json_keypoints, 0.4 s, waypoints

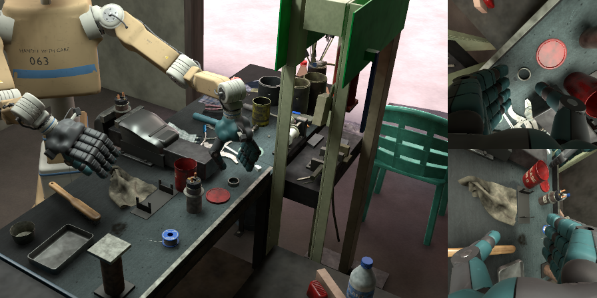R 661 134 170, 11 64 -76, 61 56 56, 99, tips 0 -64 181, 43 61 184, 14 61 184, -14 61 184, -43 61 184. L 606 595 89, 5 5 -100, 9 -100 -4, 56, tips 0 42 180, 43 -39 183, 14 -39 183, -14 -39 183, -43 -39 183. Camera 2074 192 1094, -82 21 -53, 23 97 2
{"right": {"points": [647.4, 56.8, 261.2, 624.2, 101.0, 136.9, 696.8, 167.2, 203.7], "thumb": [0.0, -63.6, 180.7], "index": [42.7, 61.1, 183.5], "middle": [14.2, 61.1, 183.5], "ring": [-14.2, 61.1, 183.5], "little": [-42.7, 61.1, 183.5]}, "left": {"points": [600.0, 590.0, 209.0, 609.3, 557.8, 87.8, 602.6, 633.1, 90.9], "thumb": [0.0, 42.3, 180.0], "index": [42.7, -39.1, 183.3], "middle": [14.2, -39.1, 183.3], "ring": [-14.2, -39.1, 183.3], "little": [-42.7, -39.1, 183.3]}}

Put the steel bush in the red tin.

{"right": {"points": [647.5, 56.8, 243.5, 624.2, 101.0, 119.0, 697.3, 167.6, 186.6], "thumb": [0.0, -64.2, 180.6], "index": [42.7, 61.1, 183.6], "middle": [14.2, 61.1, 183.6], "ring": [-14.2, 61.1, 183.6], "little": [-42.7, 61.1, 183.6]}, "left": {"points": [599.5, 590.0, 191.8, 608.6, 557.9, 70.5, 601.9, 633.1, 73.6], "thumb": [0.0, 42.1, 179.8], "index": [42.7, -39.2, 183.3], "middle": [14.2, -39.2, 183.3], "ring": [-14.2, -39.2, 183.3], "little": [-42.7, -39.2, 183.3]}}
